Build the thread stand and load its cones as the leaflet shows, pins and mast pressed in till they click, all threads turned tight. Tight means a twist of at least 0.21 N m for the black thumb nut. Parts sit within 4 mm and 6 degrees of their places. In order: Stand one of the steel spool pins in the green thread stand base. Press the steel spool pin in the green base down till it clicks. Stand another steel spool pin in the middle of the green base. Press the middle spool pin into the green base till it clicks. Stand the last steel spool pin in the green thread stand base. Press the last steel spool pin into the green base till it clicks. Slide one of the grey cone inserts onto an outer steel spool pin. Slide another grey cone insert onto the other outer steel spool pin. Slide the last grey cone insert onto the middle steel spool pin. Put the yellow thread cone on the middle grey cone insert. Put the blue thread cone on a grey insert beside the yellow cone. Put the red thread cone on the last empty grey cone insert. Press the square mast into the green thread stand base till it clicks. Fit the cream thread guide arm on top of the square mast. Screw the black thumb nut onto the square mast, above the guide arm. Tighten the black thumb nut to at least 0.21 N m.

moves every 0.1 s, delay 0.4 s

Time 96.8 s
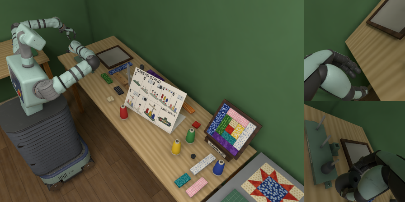C547 R369784626500600500528500596028t513518604i520559605m506559605e407730543 L323788710500600500421500438027t513480605i520441606m505441605e244736654

B512510517
B524519533
B534527546
B540532554
B541534556
B537530550
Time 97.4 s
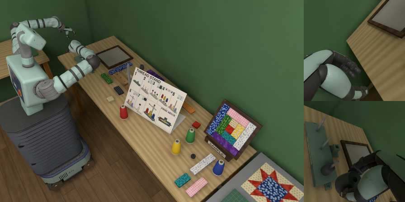C547 R367783631500600501525499597029t513518605i519559605m506559605e408730556 L317787713500600501424500435027t513480605i520441606m505441605e239736658

B528523539
B516513523
hold
hold
hold
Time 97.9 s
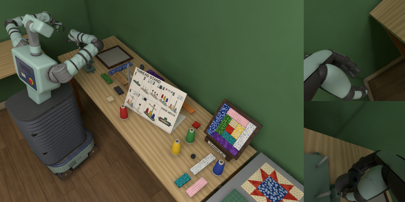C547 R349785672500600499506501600029t513518605i519559605m506559605e404729601 L285790743500600499437499422027t513480605i520441606m505441605e219735670

hold
hold
hold
hold
hold
